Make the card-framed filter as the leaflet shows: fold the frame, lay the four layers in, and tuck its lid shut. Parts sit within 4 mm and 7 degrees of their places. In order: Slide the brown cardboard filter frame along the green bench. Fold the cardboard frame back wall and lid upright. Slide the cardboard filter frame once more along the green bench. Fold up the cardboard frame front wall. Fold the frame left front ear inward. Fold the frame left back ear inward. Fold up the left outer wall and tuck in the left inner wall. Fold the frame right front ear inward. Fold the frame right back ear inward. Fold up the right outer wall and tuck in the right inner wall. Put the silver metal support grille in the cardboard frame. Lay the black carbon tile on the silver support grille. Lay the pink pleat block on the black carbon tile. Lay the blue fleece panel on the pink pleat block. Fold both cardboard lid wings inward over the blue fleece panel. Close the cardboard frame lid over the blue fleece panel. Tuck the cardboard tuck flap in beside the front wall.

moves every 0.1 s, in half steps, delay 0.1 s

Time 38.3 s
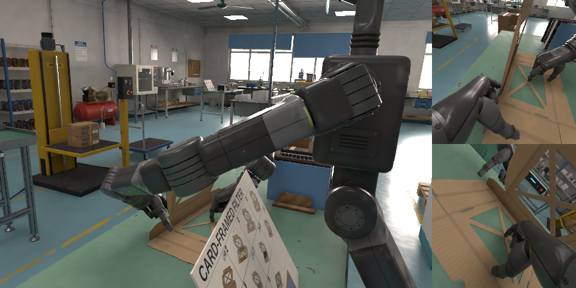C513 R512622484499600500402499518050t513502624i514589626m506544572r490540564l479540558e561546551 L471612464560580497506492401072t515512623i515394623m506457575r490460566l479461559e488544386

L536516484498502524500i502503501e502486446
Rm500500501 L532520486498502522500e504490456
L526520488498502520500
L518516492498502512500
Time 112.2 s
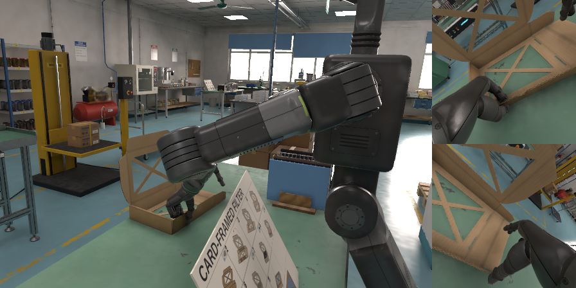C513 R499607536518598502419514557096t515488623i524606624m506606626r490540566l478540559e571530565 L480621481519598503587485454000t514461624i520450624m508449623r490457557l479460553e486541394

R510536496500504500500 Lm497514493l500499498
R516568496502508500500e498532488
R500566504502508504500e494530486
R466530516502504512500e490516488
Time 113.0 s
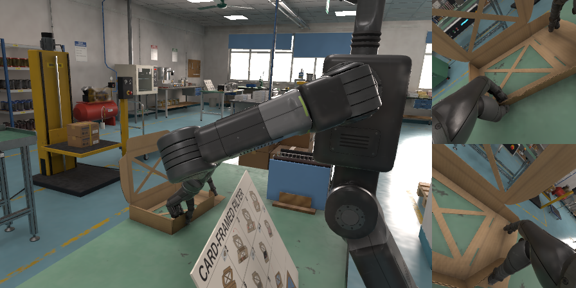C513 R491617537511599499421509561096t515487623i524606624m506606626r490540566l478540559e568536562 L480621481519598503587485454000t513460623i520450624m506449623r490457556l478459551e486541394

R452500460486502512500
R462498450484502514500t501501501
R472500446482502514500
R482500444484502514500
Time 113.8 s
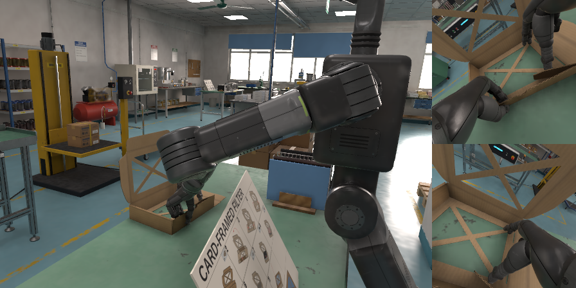C513 R480618519495598480421509561096t516489623i524606624m506606626r490540566l478540559e564542556 L480621481519598503587485454000t513460623i520450624m506449623r490457556l478459551e486541394

hold
hold
hold
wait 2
R498502502
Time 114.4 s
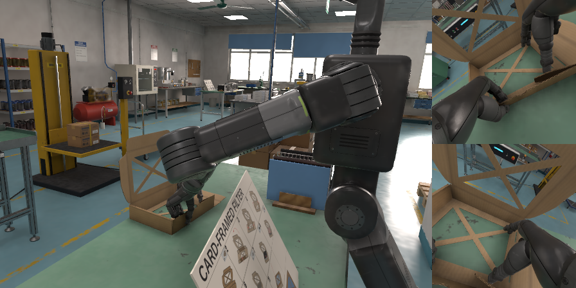C513 R480618518495598479421509561096t515488623i524606624m506606626r490540566l478540559e564542556 L480621481519598503587485454000t513460623i520450624m506449623r490457556l478459551e486541394

hold
hold
hold
R504470528504494498500
R510442556510490496500
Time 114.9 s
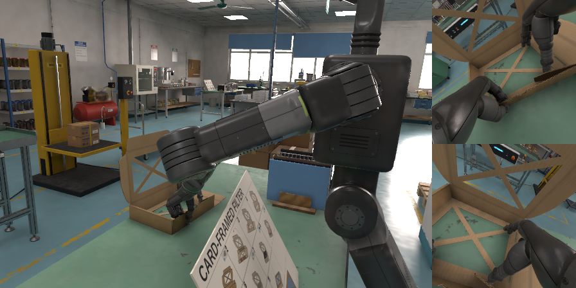C513 R480618519495598479421509560096t515488623i524606624m506606626r490540566l478540559e564541557 L480621481519598503587485454000t513460623i520450624m506449623r490457556l478459551e486541394

R516432584510486498500
R522452590508484498500e546450548
R524472598504484498500e552456544
R516484600500482498500e546464534
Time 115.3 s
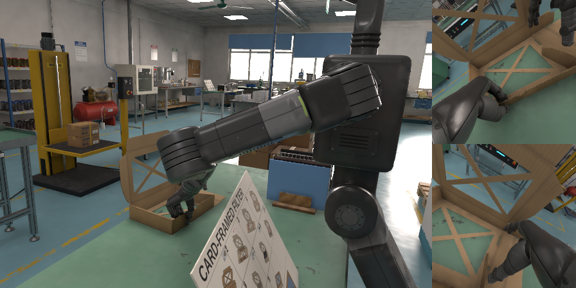C513 R483607535498599484416506553096t515488623i524606624m506606626r490540566l478540559e572531566 L480621481519598503587485454000t513460623i520450624m506449623r490457556l478459551e486541394

R492494596498482498500e522474518
R466504586498482498500
R460520560500486498500
R470536536502490500500 L504526490
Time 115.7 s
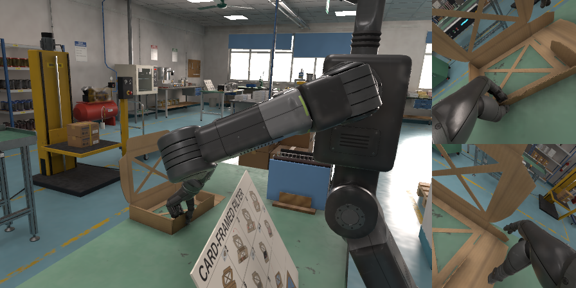C513 R482606551501599483411508544096t515488623i524606624m506606626r490540566l478540559e574528568 L480621481519598503587485454000t513460623i520450624m506449623r490457556l478459551e486541394

R492546508502494502500
R512546492502498504500
R532534476504500506500
R542520464504502506500
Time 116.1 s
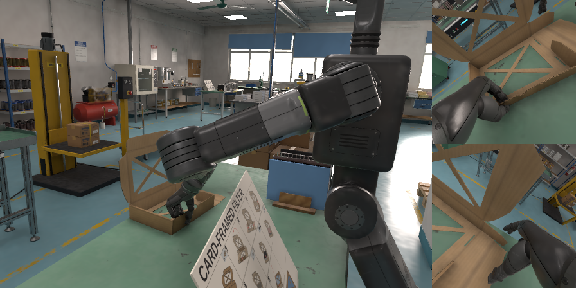C513 R480614554501599484408507540096t515488623i524606624m506606626r490540566l478540559e572532566 L480621481519598503587484454000t513460623i520450624m506449623r490457556l478459551e486541394

R540510452504504504500
R530506444504506500500
R518504438506508498500e496514494
R504502434506510496500e480514486
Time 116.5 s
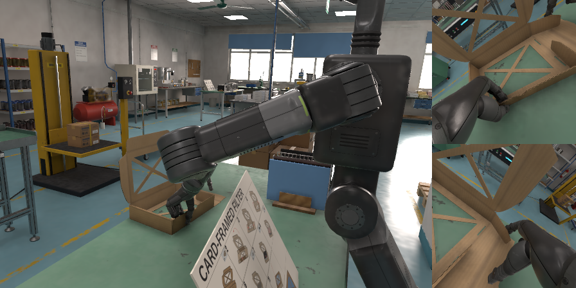C513 R487617546498599487409503542096t515488623i524606624m506606626r490540566l478540559e578535567 L480621481519598503587485454000t513460623i520450624m506449623r490457556l478459551e486541394

R490502434504510496500e468516478
R480502436502512498500e460518472
R472500440502510500500
R466500444500508500500
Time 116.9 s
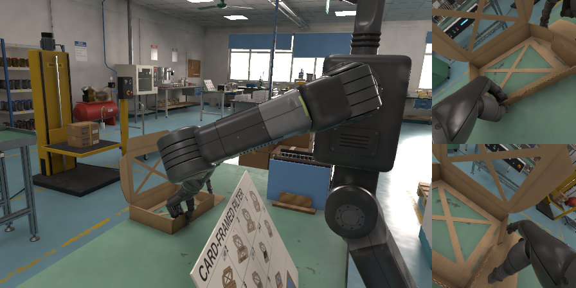C513 R487617534498599490413503548096t515488623i524606624m506606626r490540566l478540559e573538563 L480621481519598503587485454000t513460623i520450624m506449623r490457556l478459551e486541394

R460498448498506500500
R460500456496504502500
R460500462494502504500
R466500474494500504500
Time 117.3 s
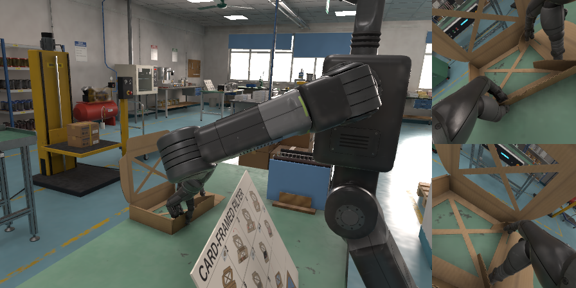C513 R480617524497599489415503552096t515488623i524606624m506606626r490540566l478540559e565542557 L480621481519598503587485454000t513460623i520450624m506449623r490457556l478459551e486541394

R478498486
R490500494
hold
hold
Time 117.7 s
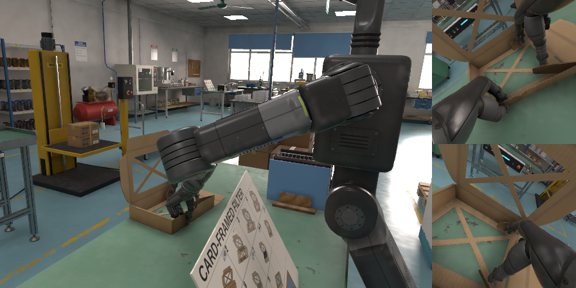C513 R475617520496599486415503552096t515488623i524606624m506606626r490540566l478540559e562543554 L480621481519598503587485454000t513460623i520450624m506449623r490457556l478459551e486541394

hold
R524498526502498496500e516486520
R548496552504496490500e536478538
R562492578504490486500e550464552
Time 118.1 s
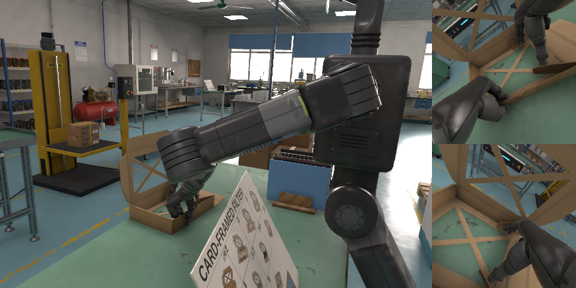C513 R476617521496599487415504552096t515488623i524606624m506606626r490540566l478540559e563542555 L480621481519598503587485453000t513460623i520450624m506449623r490457556l478459551e486541394

R556490578502482484500t500507502i500497501m500497500e548460548
R546488574502474484500t500513501i500492501m500492499
R536488560502468486500t500515501i500489501m500489500
R526490540502464490500t500511500i500488500m500488500
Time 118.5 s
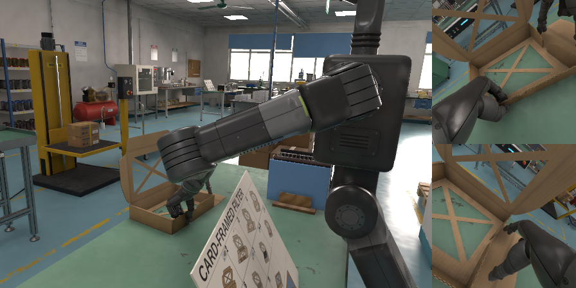C513 R489615538508599490409512540087t515498625i524599626m506600625r490540566l478540559e574534566 L480621481519598503587485454000t513460623i520450624m506449623r490457556l478459551e486541394

R516490526502462494500t500509500i500489500m500488501
R512492516502462496500i500491500m500490500
R508492512502460496500i500496500m500495500
R508492510502460496500t500507500i500498500m500498499
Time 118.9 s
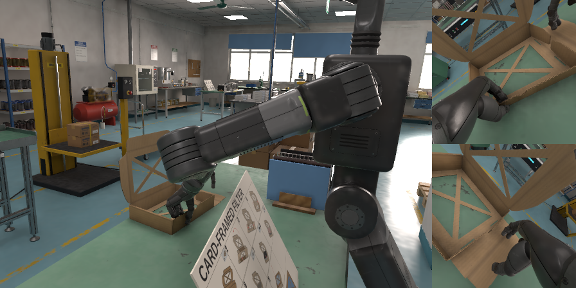C513 R492614542514599493403515520064t515508625i524587626m506587626r490540566l478540559e576530568 L480621481519598503587485454000t513460623i520450624m506449623r490457556l478459551e486541394

R508492510502460496500t501520498i499492500m500492499r500500498l501500498e500478506
R510494508502462498500t500502500i500498500m500497500r499500500l501499500
R510494508502462500500t499493500i500501500m500501501r500500501
R510496508500462502500
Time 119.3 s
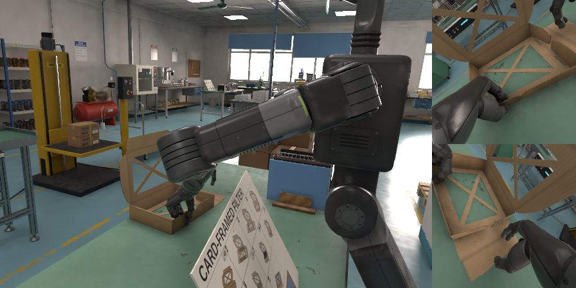C513 R495612545517599500402517491048t516518624i523581626m506581625r490540565l479539559e577526570 L480621481519598503587485454000t513460623i520450624m506449623r490457556l478459551e486541394

R508496508498462504500m500502500l500500501
R508500506496464506500t500498500
R508500504494466508500
R510502504494466510500
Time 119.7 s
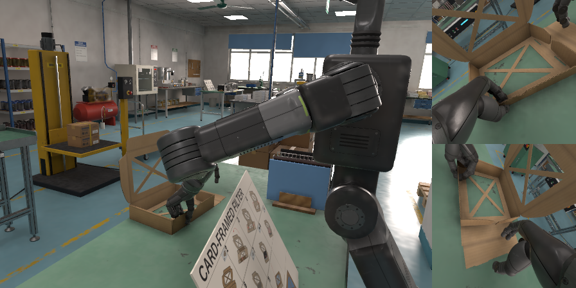C513 R496612546514599502406514470060t515509625i523584626m506584626r490540566l479539560e579526570 L480621481519598503587485454000t513460623i520450624m506449623r490457556l478459551e486541394

R508502504492466512500
R508506502490468514500
R508508500488468516500
R508508500486470518500
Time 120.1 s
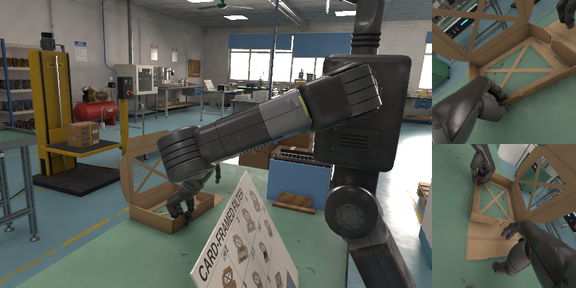C513 R498612547505600498415503447060t515509625i523584626m506584625r490540566l479539560e585532571 L480621481519598503587485454000t513460623i520450624m506449623r490457556l478459551e486541394

R506510500484470520500
R506510502482470520500
R508512500482470522500
R508512502482472522500
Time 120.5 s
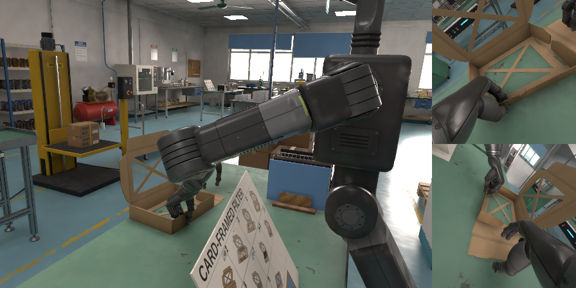C513 R500614547494599487428486432060t515509625i523584626m506584625r490540566l479539560e588541569 L480621481519598503587485454000t513460623i520450624m506449623r490457556l478459551e486541394

R508512502482472522500
R508512504480472522500
R508512502482472520500
R506508502488482514500e482516486
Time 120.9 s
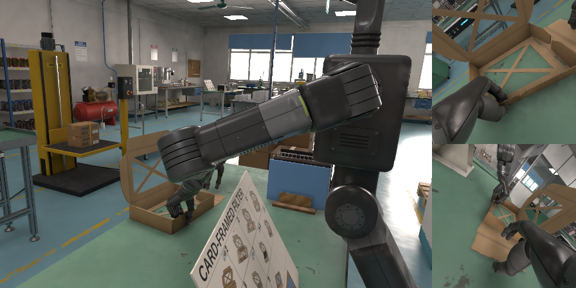C513 R501616547483594472446467423060t515509625i523584626m506584625r490540566l479539560e586548564 L480621481519598503587485454000t513460623i520450624m506449623r490457556l478459551e486541394

hold
hold
hold
hold
hold
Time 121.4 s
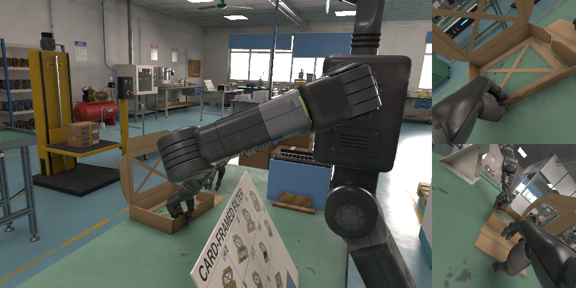C513 R502617547480593468451462421060t515509625i523584626m506584625r490540566l479539560e585549564 L480621481519598503587485454000t513460623i520450624m506449623r490457556l478459551e486541394

hold
R496500498
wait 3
L500508496494500494500
R498500498 L498492500492500490500
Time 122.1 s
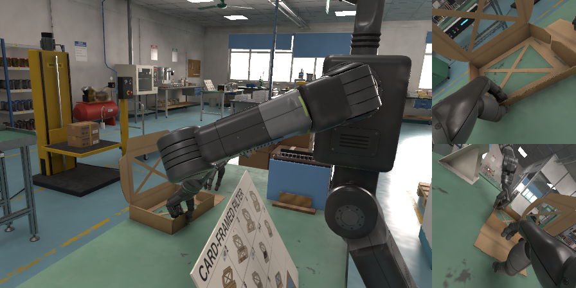C513 R502617547480593468451462421060t515509625i523584626m506584625r490540566l479539560e585549564 L480621481519598503587484454000t513460623i520450624m506449623r490457556l478459551e486540395

R496502496 L494480504490500486500
L492472504490500486500e490470518
R500500494 L492468502490500484500
R502500494 L496468502490500484500
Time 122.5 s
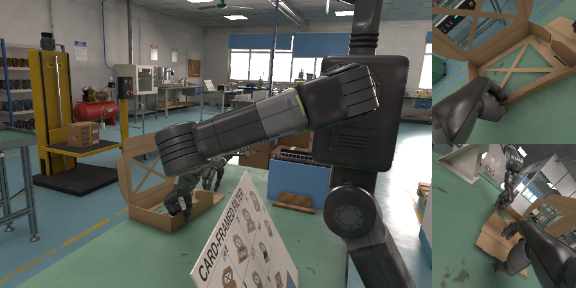C513 R501618547481593468451462421060t515509625i523584626m506584625r490540566l479539560e585549563 L479618482527596496585474455000t513460623i520450624m506448624r490457556l478459551e484536398

L496470502490500484500
R498500492 L496472502492500486500
R494500486 L496482500494500490500
R488500476 Li499516492m498515491
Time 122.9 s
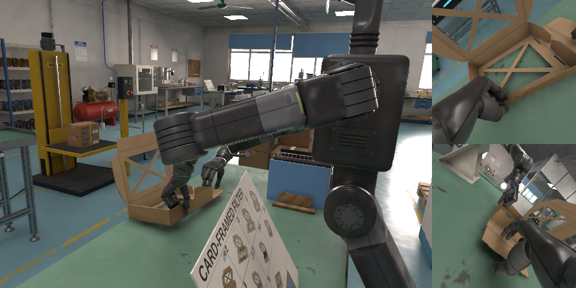C513 R500618546480593468451462421060t515509625i523584626m506584625r490540566l479539560e584549563 L478612482537593491582463457000t513460623i520450624m506448624r490457556l478459551e483533400

R484498470 L502496498
R484498470 L502498496
R490498480 L504506496502500504500
L504514496504500508500
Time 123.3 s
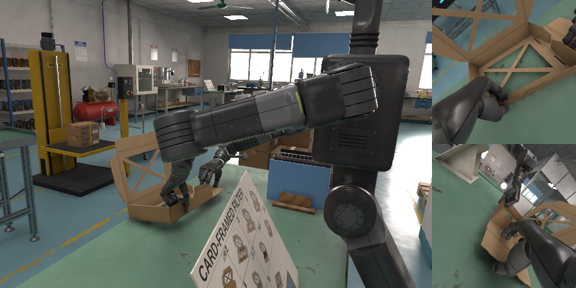C513 R498618541481593468451462421061t515508624i523584626m506584625r490540566l479539560e583550562 L478612482538592490582462457000t514460623i522450624m507448624r490457556l478459551e483533400

Rt501502500 L508520496508500510500
L506520496508500512500
Rt501503500 L508522494508500512500
L506522494508500512500
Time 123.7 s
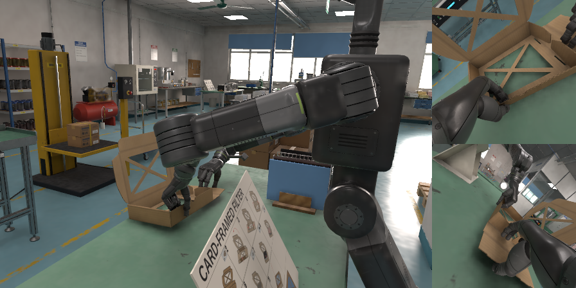C513 R497618541481593468451462421062t515508624i523584626m506584625r490540566l479539560e583550562 L479616482531595494585470456000t514460623i522450624m507448624r490457556l478459551e484536398

Rt501503500 L506520494508500512500e504512494
L506520496508500512500
L508528496506500510500
Rt500502500 L506536496506500508500
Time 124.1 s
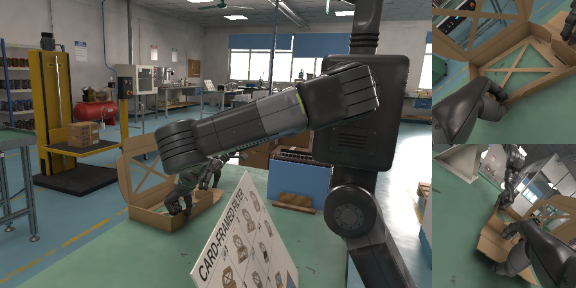C513 R497618541481593468451462421060t515509624i523584626m506584625r490540566l479539560e583550562 L479620481523597500587480454000t514460623i522450624m507448624r490457556l478459551e485539396

Rt500502500 L504528496
hold
L504526494
hold
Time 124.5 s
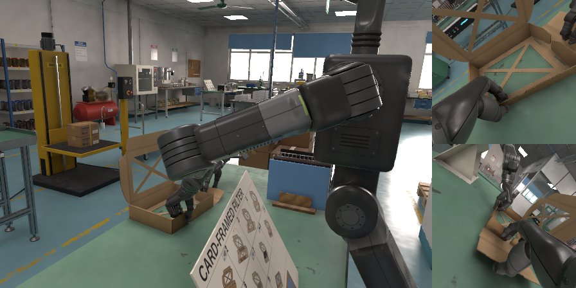C513 R498618540480593468451462421060t515510624i523584626m506584625r490540566l479539560e582550561 L479621482519598503587484454000t513461624i521451624m507450623r490457556l478459551e486540395

hold
hold
R484480496502500500500
R470462490
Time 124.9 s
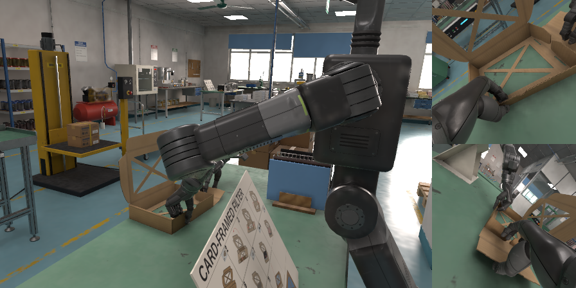C513 R498618540480593468451462421060t515510624i523584626m506584625r490540566l479539560e582550562 L479621482519598503587484454000t513461624i521451624m507450623r490457556l478459551e486540395

R462450482
R468450476t500501500
R470452470502498498500t499501500e488476508
R474456464504498496500e486472510
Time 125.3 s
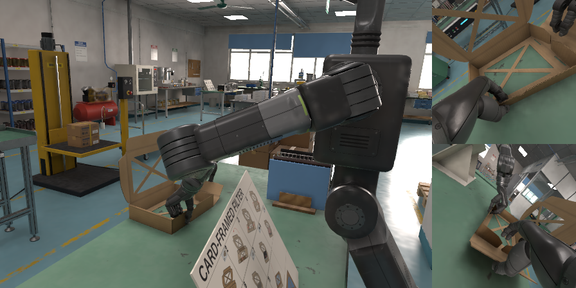C513 R492610538480593469451463421060t516509624i523584626m506584625r490540566l479539560e580547563 L479621482519598503587484454000t513461624i521451624m507450623r490457556l478459551e486540395

R470460456508500494500e482470508
R470466452510500494500e478472504
R468474450512500494500
R468480450512500494500t499502501
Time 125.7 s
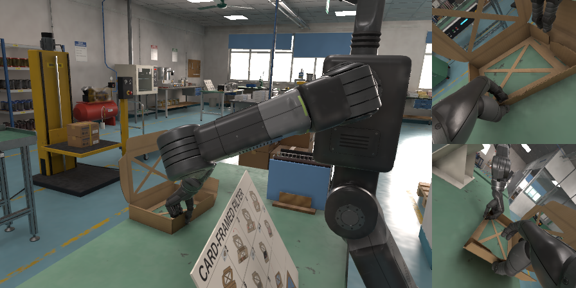C513 R487602529484595474451469419060t516509624i523584626m506584625r490540566l479539560e575541564 L479621482519598503587484454000t513461624i521451624m507450623r490457556l478459551e486540395

R468488452510500494500
R470496454506500496500t499502500
R472506458
R474516460
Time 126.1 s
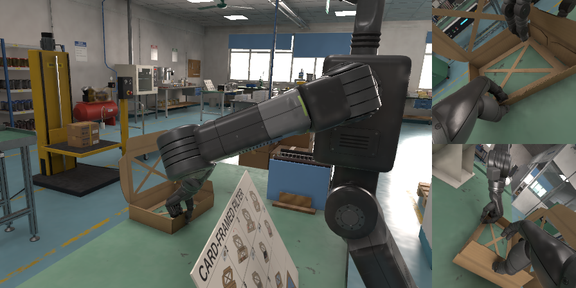C513 R481600520487597479450476417061t515508625i523584626m506584625r490540566l479539560e569539561 L479621482519598503587484454000t513461624i521451624m507450623r490457556l478459551e486540395

R478524468498500502500t499505500
R484532474496500502500
R488534482496500502500t500507500e488520480
R492528488t500507500e490516484
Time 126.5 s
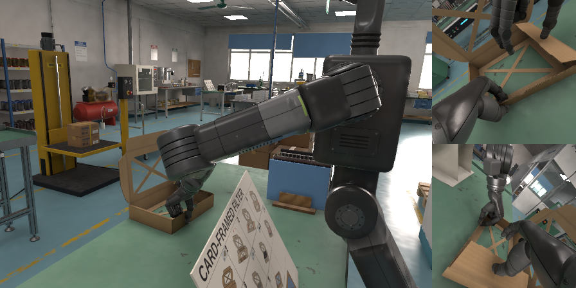C513 R477605514487597478450474417062t514508625i523584626m506584625r490540566l479539560e565543557 L479621482519598503587484454000t513461624i521451624m507450623r490457556l478459551e486540395

R502494502500500500500e500490506
R512460522504500498500
R526440546510500494500t501500500
R536448564512500492500
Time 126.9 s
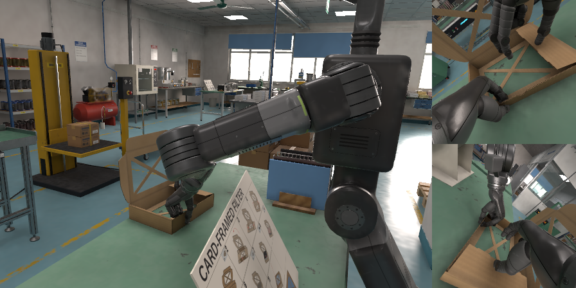C513 R478602515487597479450476417056t514513625i523584626m506584625r490540566l479539560e567538560 L479621482519598503587484454000t513461624i521451624m507450623r490457556l478459551e486540395

R546466582512500492500t501498500
R550486592510500494500t501498500
R554500600510500494500t500497500e548482530
R554504600508500492500e544480526
